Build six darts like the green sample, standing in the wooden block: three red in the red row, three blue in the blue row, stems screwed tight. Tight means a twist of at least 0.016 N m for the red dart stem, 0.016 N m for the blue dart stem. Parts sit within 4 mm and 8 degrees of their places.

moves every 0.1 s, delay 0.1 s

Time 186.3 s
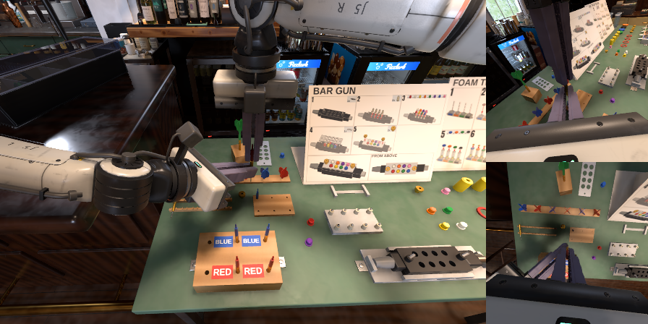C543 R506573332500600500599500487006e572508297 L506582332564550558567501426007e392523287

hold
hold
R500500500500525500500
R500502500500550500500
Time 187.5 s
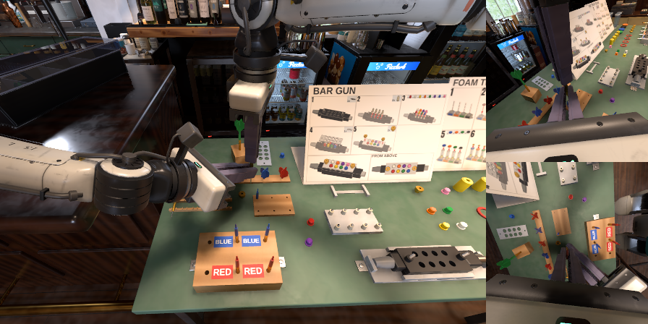C543 R506573332500600500451500413006e569499293 L506583332564550558567500426007e393523287

R500500499500559500500
R501500500500559500500e493485492
R501500500500558499500
R500499499500558499500
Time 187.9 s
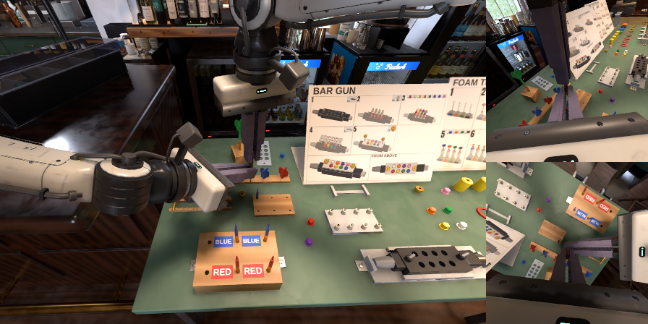C543 R506573332500600500401500484006e566493289 L506583332564550558567500426007e393523287

R500500499500558500500
R500500499500558500500
R500500499499559500500e486487490
R500500500499559500500
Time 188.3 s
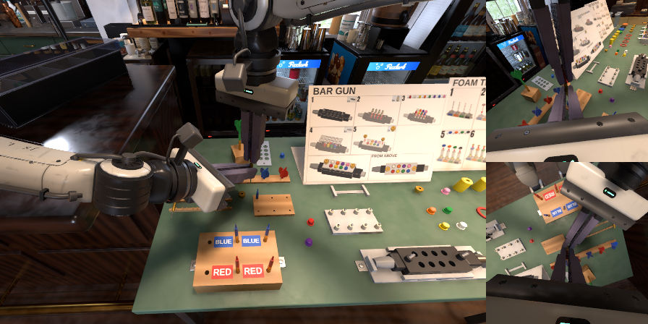C543 R506573332500600500426500567006e562487286 L506583332564550558567500426007e392523287

R500499500500558500500e491493494
R500499500500554499510
R500500500500533500500
R500500500500511500500
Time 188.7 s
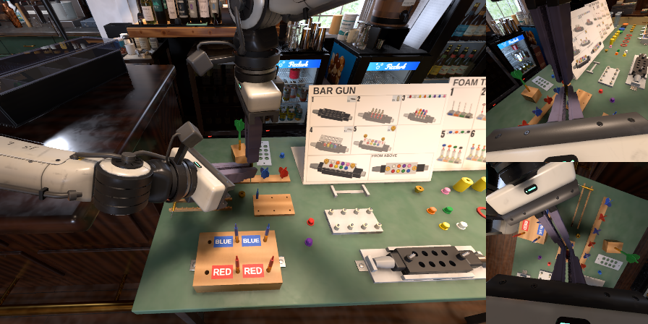C543 R506573332500600500490500599006e559484283 L506583332564550558567500426007e393523287

hold
R500500500499496500500e504504504
R500500499500475500500e513512512
R500500500500453500500
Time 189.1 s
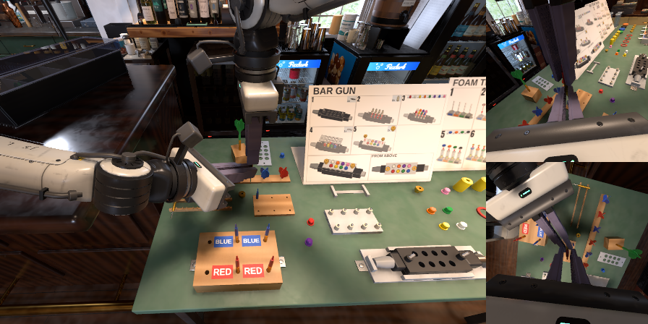C543 R506573332500600500475500597016e561487285 L506583332564550558567500426007e393523287

R501500501500443500500
R500500500500442500500
R500500500500442500500
R500500500500441500500
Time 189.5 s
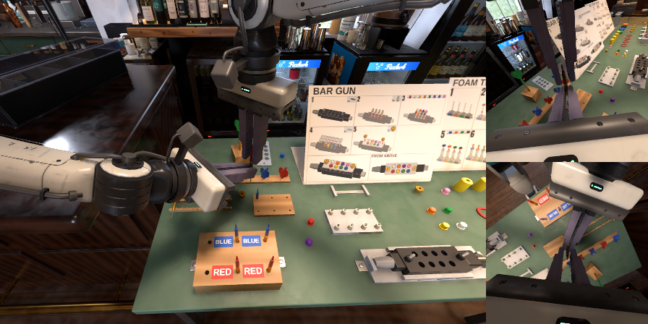C543 R506573332500600500410500543016e566493290 L506583332564550558567500426007e393523287

R500500500500441500500
R500501500500442500500e506511506
R500500500500442500500
R500500500500442500500
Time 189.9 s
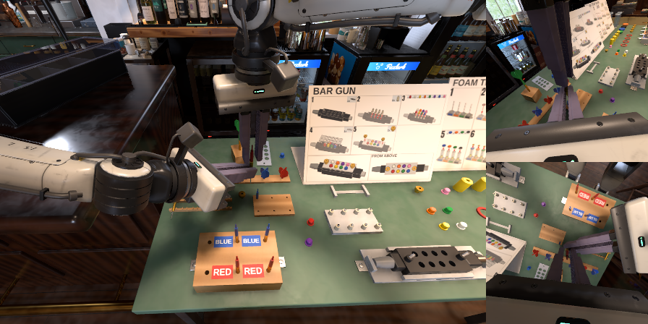C543 R506573332500600500410500456016e569499293 L506583332564550558567500426007e393523287

R500500500500442500500
R500500500500441500500e503510505
R500500500499441500500
R499500500499442500500
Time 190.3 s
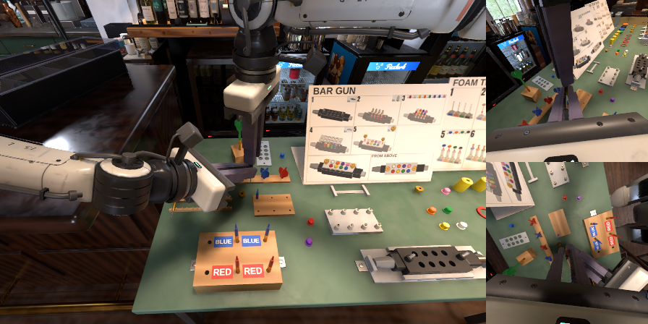C543 R506573332500600500479500402016e571504295 L506583332564550558567500426007e393523287

R500501500500442500500
R501501500500441500500e502508503
R500500500500441500500e501503501
R499500500500442500500
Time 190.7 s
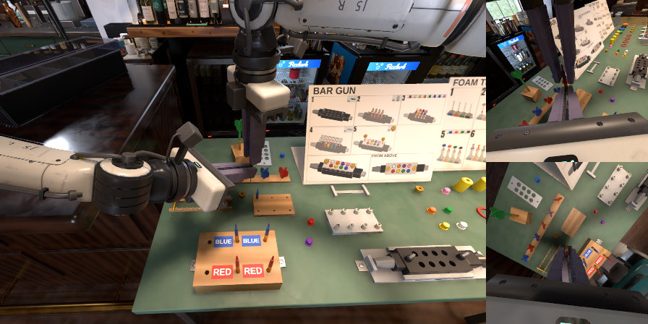C543 R506573332500600500563500422016e572507297 L506583332564550558567500426007e392523287

R500500500500442500500
R500500500500441500500e501507503
R500500500500441500500
R500500500500442499500
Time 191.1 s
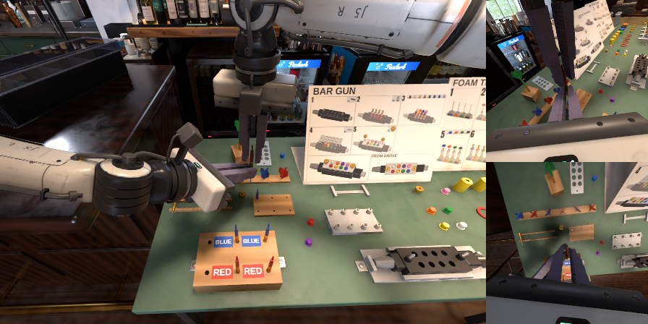C543 R506573332500600500600500501016e573511298 L506583332564550558567500426007e393523287

R500501500500442499500
R500500500500446500484
R500500500500466500500
hold
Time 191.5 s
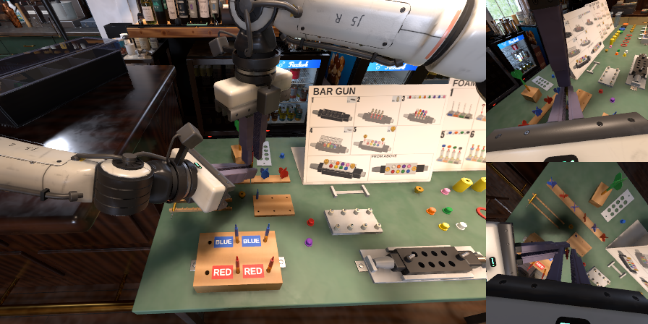C543 R506574332500600500574500567013e573515299 L506583332564550558567500426007e392523287

hold
R500500500500500500500
hold
R500500500500504500500
R500500500500525500500e500494498
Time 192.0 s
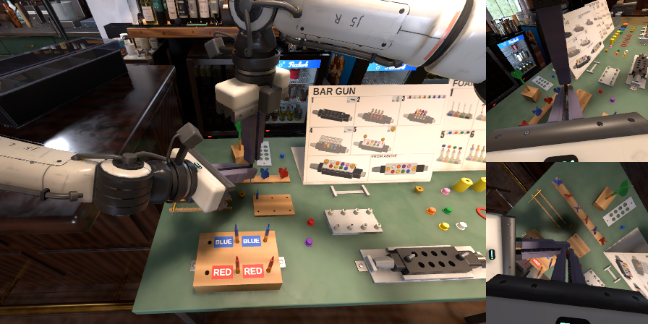C543 R506574332500600500573500568006e573515299 L506583332564550558567500426007e393523287

R500500500500547500500
R500500500500557500500 L500500500
R500500500500558500500
R500500500500558500500e499489496
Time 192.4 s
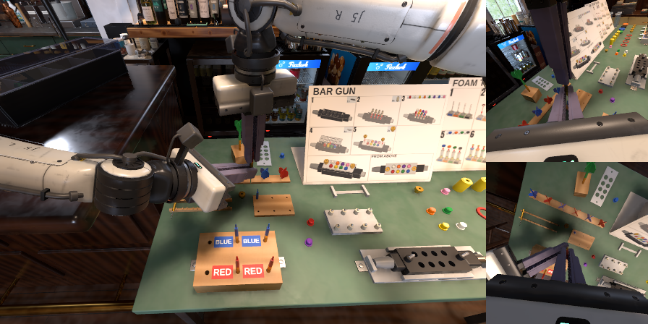C543 R506574332500600500600500504006e572511298 L506583332564550558567500426007e393523287

R500500500500559500500
R500500500500559500500
R500500500500558500500
R500500500501558500500e498488495
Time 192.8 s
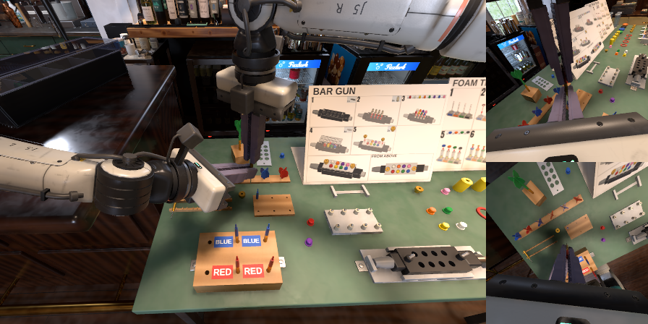C543 R506574332500600500566500425006e572507297 L506583332564550558567500426007e393523287

R501500500501559500500
R501500500500559500500
R501500500500558500500
R500500500500558499500e495487494
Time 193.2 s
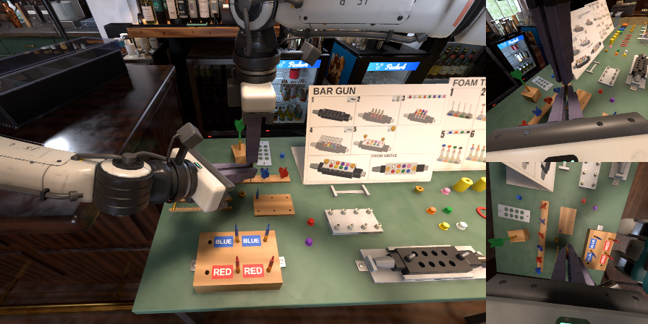C543 R506573332499600500482500402006e571502294 L506583332564550558567500426007e393523287

R500500499500559499500
R500500499500559499500
R501500500500558500500
R500500500500558500500e493486492
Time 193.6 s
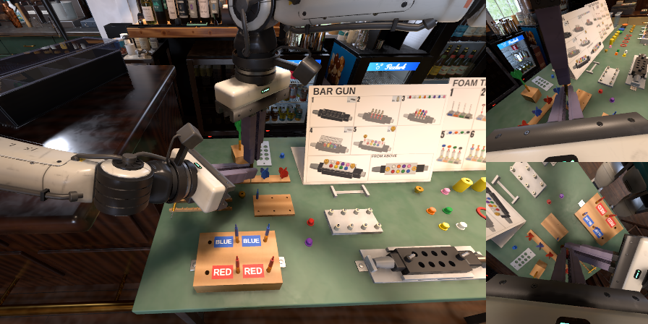C543 R506574332500600500412500452006e569497292 L506583332564550558567500426007e392523287

R500500499500558499500
R500500499500558499500
R500500499500559500500
R501500500500559500500
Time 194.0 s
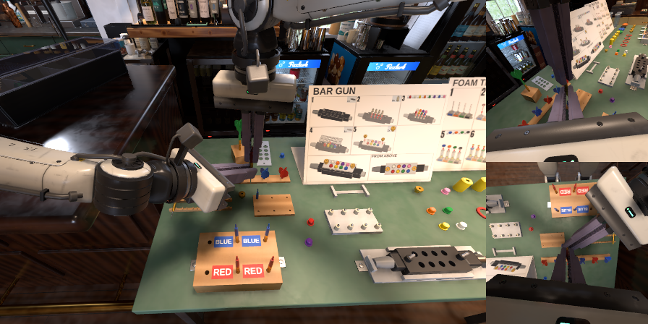C543 R506574332500600500408500539006e566491288 L506583332564550558567500426007e393523287

R500500500500558500500e487486490
R500500499500558500500
R500500499499554499500
R500500499499534499500
